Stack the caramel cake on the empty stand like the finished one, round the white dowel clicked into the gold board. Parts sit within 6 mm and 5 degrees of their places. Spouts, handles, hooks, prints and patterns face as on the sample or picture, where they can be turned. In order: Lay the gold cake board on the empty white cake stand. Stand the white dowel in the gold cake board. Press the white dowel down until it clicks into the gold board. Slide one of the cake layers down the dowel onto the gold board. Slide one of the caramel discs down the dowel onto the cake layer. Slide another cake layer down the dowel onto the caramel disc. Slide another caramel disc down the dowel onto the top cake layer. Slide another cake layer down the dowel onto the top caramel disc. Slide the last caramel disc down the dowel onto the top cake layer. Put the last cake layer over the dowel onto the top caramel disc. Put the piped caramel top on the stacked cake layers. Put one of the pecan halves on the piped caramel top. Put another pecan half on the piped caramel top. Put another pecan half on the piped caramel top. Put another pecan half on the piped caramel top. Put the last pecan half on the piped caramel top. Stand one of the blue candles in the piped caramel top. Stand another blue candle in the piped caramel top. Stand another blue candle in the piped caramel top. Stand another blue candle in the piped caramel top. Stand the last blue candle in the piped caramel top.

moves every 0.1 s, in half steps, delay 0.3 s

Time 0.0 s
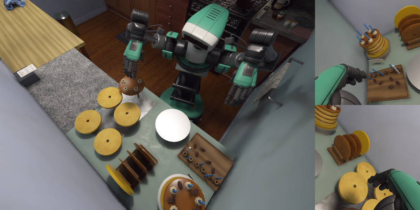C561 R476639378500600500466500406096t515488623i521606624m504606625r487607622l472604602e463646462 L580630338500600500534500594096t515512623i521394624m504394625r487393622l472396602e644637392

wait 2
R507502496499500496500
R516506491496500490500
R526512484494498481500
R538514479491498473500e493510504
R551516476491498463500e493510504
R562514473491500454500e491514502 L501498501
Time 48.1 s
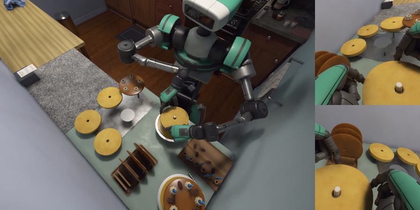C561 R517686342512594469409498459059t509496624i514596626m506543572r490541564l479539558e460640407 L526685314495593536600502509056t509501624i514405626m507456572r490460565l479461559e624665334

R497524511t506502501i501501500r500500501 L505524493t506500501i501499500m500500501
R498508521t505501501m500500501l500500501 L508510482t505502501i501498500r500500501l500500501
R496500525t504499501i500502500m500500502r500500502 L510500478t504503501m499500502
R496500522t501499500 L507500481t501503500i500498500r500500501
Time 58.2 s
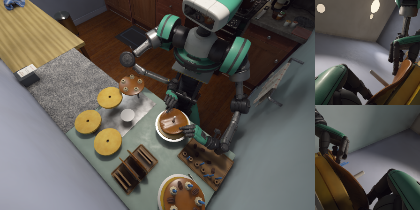C561 R516691344454530417527416454000t517535625i517552626m506545563r490543556l478542551e456665420 L535690316413543523531585458000t516466625i517448626m507455563r490457555l478458551e631697358

Rt500497500i499503501 L500496500t500504500i500498501
R500496500t499492500i499511500m500499504r500498503l501498503 Lt500507500i499491500m500501504r500501504l500502503
R499496501t498492500i498513499m500499506r500497504l500499503 L500496500t499507500m500501507
R496496504t498492500i499508500m500499508r500498506l501497504 L503496494t498506500i498495499m500502507r500502507l501502506
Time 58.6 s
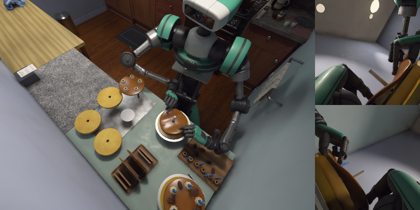C561 R516691344454531417527416454001t517533625i516554626m506545563r490543556l478542551e455665420 L535690316413544523531585458002t517467625i517446626m507455563r490457555l478458551e631697358

R491498511t498493500i500501500l501499505 L508496488t498505500m500500504r500501504l500500504
R488498519m500501503l500500503 L514498479t498504500m500499503l500500502
R483498526t499499499i500497499m500500502r500500502l500500503e484506536 L517500474m500500502r500500502l500500502
R485498525t500504500m500500502r500500502e485512540 L517500474m500500502r500501503
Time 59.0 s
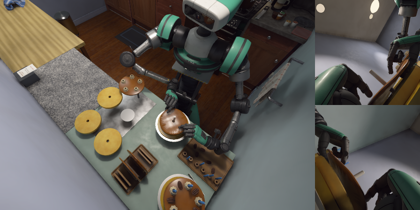C561 R515691345454531417527416454013t515526624i515565626m506544570r490540561l478540555e455664421 L535689316413544523531585458009t516472624i516439626m507457570r490459561l478460555e631696358

R488500519t500507500r500500502l501499502 L512498484t499498501m499500502r500500502
R494500511t501507500m500500502r500500502 L508498490t500496501r500500502l500500501
Rt500506500 Lt501494500m500500501
Rr500500501 Lt501494500
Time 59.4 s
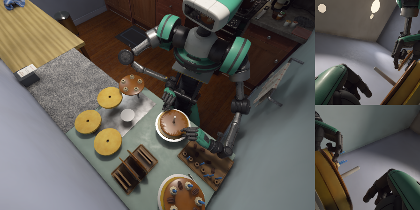C561 R512691350454531417527416454012t515526624i515561625m506544573r490540564l478539558e452666428 L539689311413544523531585458012t514475624i515439626m507457573r490460565l478460558e630695356

R500498500 Ll501501501
hold
hold
R494496505 L502494496
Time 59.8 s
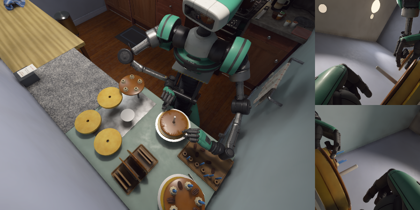C561 R512691350454531417528416454005t515532624i515561625m506544574r490540566l479539559e451666428 L539689310413544523531585458006t515469625i515439626m506457574r490460566l478460559e630695355

R490490509500502497500t500496500i499503500 L503488492500500497500t500502500i500498500
R480484507503510494500t500491500i499509500 L496478490502496490500t500507500i500493500e512484489
R470482500509516492500t500486500i499514500 L485472495505492482500t500513500i500487500e518480487
R461482490512524486500t500483500i500517500 L467468505508488474500t500516500i500484500e520480487
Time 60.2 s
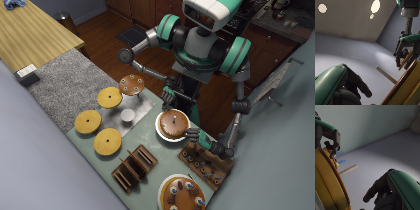C561 R511690351454531417527416454005t515533624i515561625m506544574r490540566l479539559e450665430 L540689309413544523532585458005t515468625i515439626m507457574r490460566l479461560e630694355

R454484482515528484500t500482500i500517500 L451470517510484469500t500518500i500483500e518478487
R446484482515530481500t500482500i500517500 L438472524510482467500t500518500i500483500
R438480486515530481500t500485500i500515500 L431476528512482465500t500517499i500484499
R431480492515530478500 L425480533512482465500
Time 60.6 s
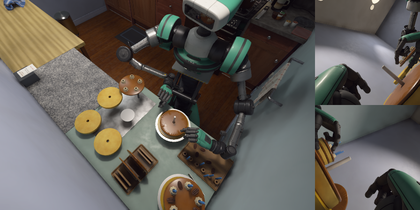C561 R504687350446540426514417446029t515517624i515578626m506544574r490540566l479539559e450664430 L535684309419555521546581464027t515482625i515424626m507457574r490460566l479461560e634690352

R424476496515530475500e485478519 L420482534513480467500i500495500
R418476502515528475500e482472530 L413484538513480467500t500502500
R412476507514526474500e479470543 L407488541513478469500
R404476514514526471500e479466557 L403492545514478471500
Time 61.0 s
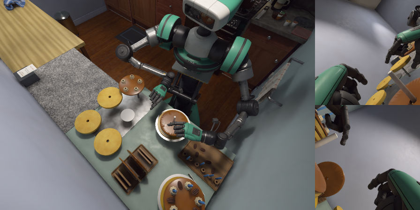C561 R490684348440556443489424436055t515499624i515595626m506544574r490540566l479539559e448661433 L521680315433573517569569477054t515500624i515406625m507457574r490460566l479461560e632683346

R399476519514524471500e480464567 L400498547514476471500
R394476526513522469500e482462578 L396498549514474474500
R392482533512520468500e487464584 L393504551514474474500
R393484537509518468500e494464589 L394508553514474477500
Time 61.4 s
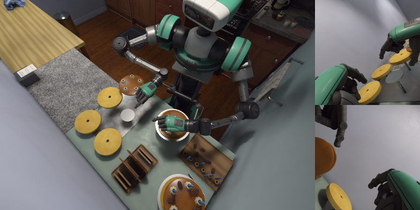C561 R471679350443573462463436433056t515499624i515595626m506544574r490540566l479539559e443654444 L503679323449584517585553495056t515502624i515405626m507457574r490460566l479461560e620676338

R397488542509514468500 L397508550514472479500
R401492546509512468500 L401510552514472479500
R405498551506512468500 L402514553512472481500
R407504555503510465500 L402516553512470484500
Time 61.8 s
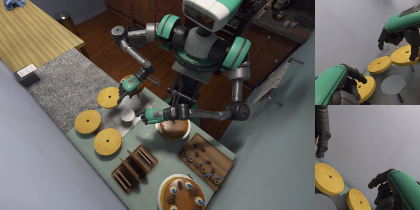C561 R450676357457587475441452435056t515499624i515595626m506544574r490540566l479539559e442647462 L481680333461590518592536516056t515502624i515405626m507457574r490460566l479461560e600672336

R409514561502508463500 L402518553512468484500
R415524567502506463500 L407518555514466482500e393470548
R421532571499504463500 L411518556511464482500e400448550
R437540570498502464500 L422520551509466483500e411436548
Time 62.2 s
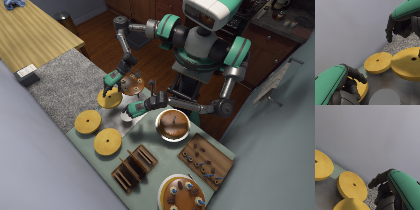C561 R430677368478596481426471439056t515499624i515595626m506544574r490540566l479539559e445642479 L462683343469593520590521538056t515502624i515405626m507457574r490460566l479461560e577668342

R453544564496500469500 L437516544509468486500e424436550
R471538548497500476500 L459512529506476489500e447454543
R484522530498500486500 L475504517503484494500e467472530
R495512513499500493500 Le485488513
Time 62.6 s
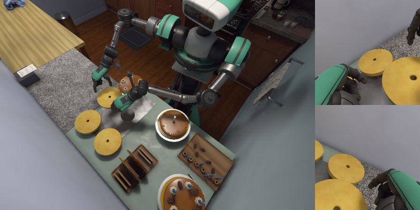C561 R416684383503598481420491441056t515499624i515595626m506544574r490540566l479539559e451639492 L444687354476595522580507559056t515502624i515405626m507457574r490460566l479461560e559657352

L499500501
hold
hold
R501500501
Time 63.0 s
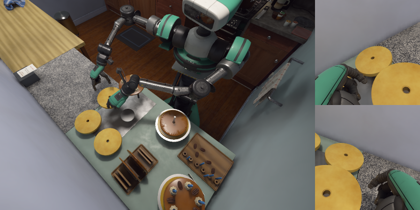C561 R413689388513597479419498441056t515499624i515595626m506544574r490540566l479539559e452638494 L440688357477595522574502567056t515502624i515405626m507457574r490460566l479461560e555653356

hold
R501508501 L500508500
R503524500 L500524500e500496497
R503536497 L499536501500500497500e497492500
R504538496 L497536503e496492504
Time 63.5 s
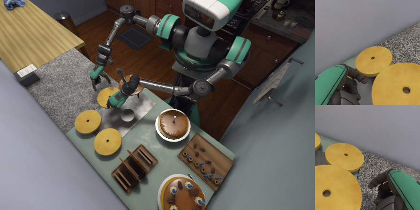C561 R413689388513597479419498441056t515499624i515595626m506544574r490540566l479539559e452638494 L440688357477595522574502567056t515502624i515405626m507457574r490460566l479461560e555653356

R506528492 L492526510e494494508
R512512486 L489512515
R513502485 L489504515
R512498486 L489498512
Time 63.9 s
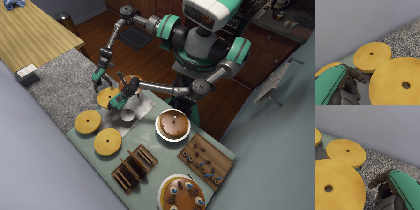C561 R414696388513597479419498441056t515499624i515595626m506544574r490540566l479539559e451639493 L439695357478595522574501567056t515502624i515405626m507457574r490460566l479461560e554652356

R509498489t502500500 L491498511
Rt504500500i501499500
R506498495500498500500t505500500i502499500 Lt504500500
Rt506500500i503499500 Lt505500500i502501500
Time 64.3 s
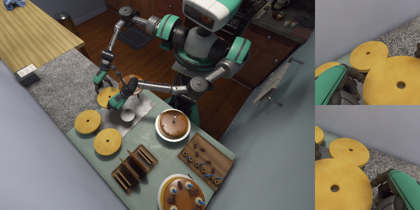C561 R416697385512597479419498441057t511498624i513596625m506544574r490540566l479539559e451639492 L437696359479595522574501567056t512502624i514405625m507457574r490460566l479461560e552651359

Rt507500501 Lt506500501
R506494495t507500501i503499501 L498494507t507500501i503501500
R507484493t508500501i504499501 L498484507t507500501e500490500
R506472489 L497472506t508500500e499474499
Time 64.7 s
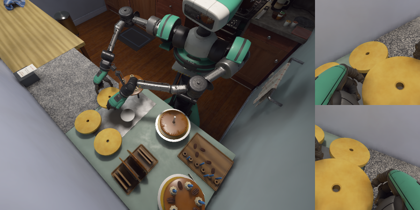C561 R416697385512597480419498441056t512498624i514596625m506544574r490540566l479539559e450639492 L437697359479595522574501567056t512501624i514405625m507457574r490460566l479461560e551651359

R504460483t508500500 L496460501t508500500e497468500
R503454476499496499500t509500500 L495454494501498501500t509500500i503500501e496472501
R501452472499494499500i503499500 L496452490501496501500e496476501
R503452468499492499500t509500500 L499452487501496501500
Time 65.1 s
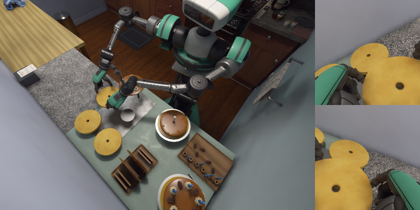C561 R416693384512597480419498441056t513499624i515595625m506544574r490540566l479539559e450639491 L437692358479595521574501567055t513501624i514405625m507457574r490460566l479461560e551647359

R509450465499492499500t509500500 L504450486501494501500t509501500
R516446461500490500500i502499501 L513446485501490501500i503501500e511460485
R526440455500484500500 L528438483501486501500t510501500e521452473
R541434444497478500500t509500501 L548434478500480500500e539452459
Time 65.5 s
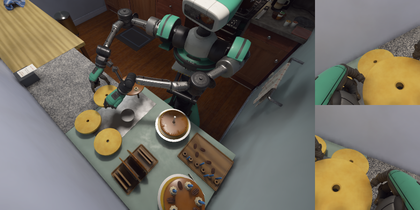C561 R415683379513597481422498438056t514499624i516595625m506544574r490540566l479539559e448640487 L437683354478595521571501570055t513501624i515405626m507457574r490460566l479461560e552643358

R558432436499472499500 L568434476501474501500
R575438434499466499500 L586440479501468501500i502500500
R590448435499462499500t510500500 L600448482501466501500t510501500
R599460437499460499500t504500500i501500500e486496443 L608460488500464500500i502499500e575466451
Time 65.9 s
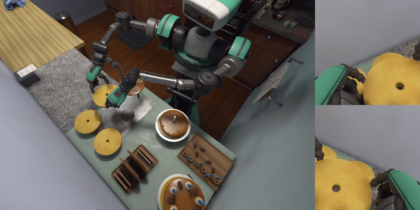C561 R421671370516597483431498427056t514499625i515594626m506544574r490540566l479539559e445641479 L447670348475595517560502580055t514501624i515406625m507457574r490460566l479461560e560633349

R605470440499460499500t502500500i500500499m500500499r500500499e487494441 L612468493500462500500e573466461
R610478443499460499500l500500499e490498439 L614478494501462499500
R613486446499460499500t504499500i501500500m500500498e493498439 L615486496501462499500t510501501
R616492446499460499500 L615494496501460499500
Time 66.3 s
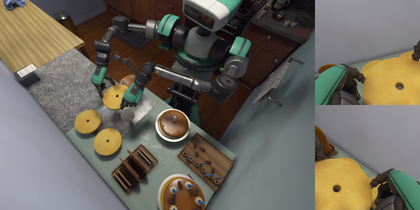C561 R439663358520597487453498412055t511499624i514595625m506544574r490540566l479539559e442640467 L469662344470595510538502592055t515501624i515406625m507457574r490460566l479461560e575627339

R617496448499458499500 L613496497500460500500t509502500
R619504449499458499500 L611502497500460500500t508502500
R619506449499460499500i502500501 L606504495500460500500i501498501e553492487
R619510449499460499500m500500501 L604510495501460499500t507502500e555470496
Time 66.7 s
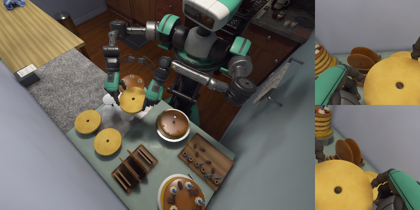C561 R461661347523597494479498402055t509500624i513595625m506544572r490540565l478539558e441640454 L493661343469595501511502599055t516501625i515406625m507457574r490460566l479461560e589624333

R620514451501460499500 L601512495501462499500e556448506
R617518451501460499500 L597516493501462499500t501502500i501500500e555446510
R613520452499460499500 L591518490500460500500t499501500i501501500m500500499r500500499l500500499e547450514
R606522453499462499500m500500499 L583520487500462500500e543462512
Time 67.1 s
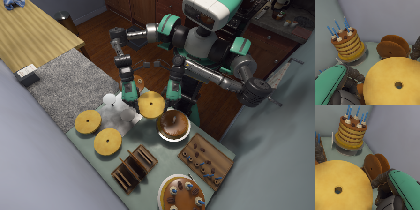C561 R483664337523597500506499400055t509500624i513595626m506544573r490540565l478539558e443642438 L515663341470595493483502599056t516502625i514404626m507457574r490460566l479461560e602619332

R596526454499464499500 L571522487499466499500e535470512
R579520459499470499500 L555520486499472499500e525476510
R557518470499478499500 L537516488500478500500e514488506
R535508482499486499500 L520508493500486500500
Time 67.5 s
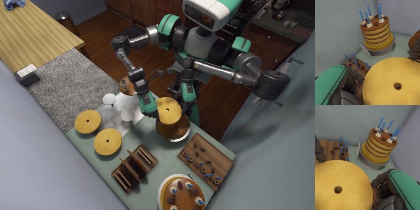C561 R504668327523597506532499405055t510499624i513595626m506544572r490540565l478539558e450644421 L533668339472595486458502591057t513502625i513404626m507457573r490460565l479461559e611611334

R519504494
L499498499
hold
hold
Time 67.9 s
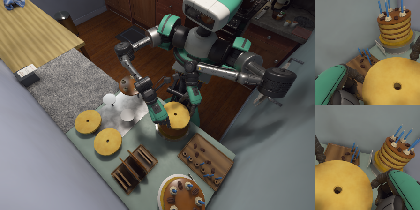C561 R511671323522597508542498409055t510499624i513595626m506544572r490540565l478539558e455646414 L539671337474595483448502586057t512502625i513404626m507457573r490460565l479461559e614610335

R506506503 L497504500
R504516504 L499514501
R504534504501498499500 L499532501
R504550504 L497548500
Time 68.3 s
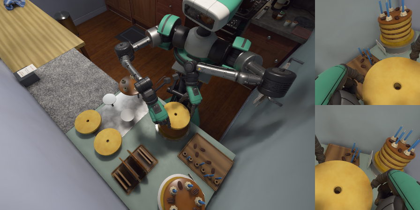C561 R511671323522597508542498409055t510499624i513595626m506544572r490540565l478539558e455646414 L539671337475595483448502586057t512502625i513404626m507457573r490460565l479461559e614610335

R504562502 L497560500
R504564502e498522507 L497564500
R504556502 L497554500
R501542501r500500499 L500540503i502500500m500500499r500500499e487514495
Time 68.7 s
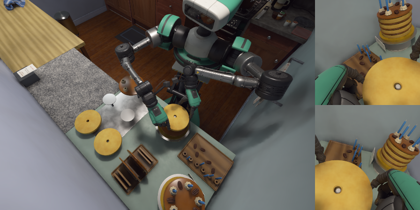C561 R511681323522597509542498409055t511499624i513595626m506544572r490540565l478539558e454651415 L539680338475595483448502586057t512502625i513404626m507457573r490460565l479461559e611614333

R494524497i502501500r500501500 L508524506t503501500e500502497
R486510494t503498500i501502499m500500501r500500501l500500501 L518510511i501499500m500500501r500500501
R481502491t502497500i501503499m500500502r500500502 L521502511t501502500i501498500l500500501
R482500492 L519500509
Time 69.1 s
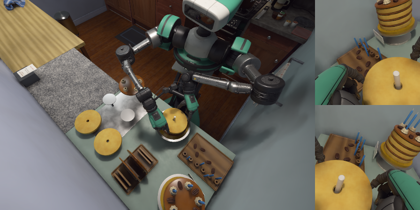C561 R510690322523597509543498410056t513499624i514595626m506544572r490540564l478539558e454654416 L540689338475595483449502586057t514503625i514404626m507457572r490460565l479461559e609618332

R489500494
L504500502
hold
hold
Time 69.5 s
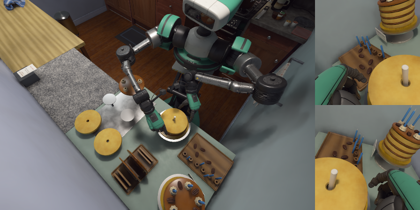C561 R507691321523597509543498410060t515496624i515598625m506544574r490540566l478539559e455654416 L543690340474595482449502586060t515505625i515402626m507457574r490460566l479461559e611618332

R496486498 L506488503
R489474494 L510474505
R481464491499504499500 L510454502501504499500
R472462490499510499500t500503500i499495500 L506440495502510496500i500502500
R462470488497520494500t500509500i499490500 L486430467503522494500t500494500i500508500
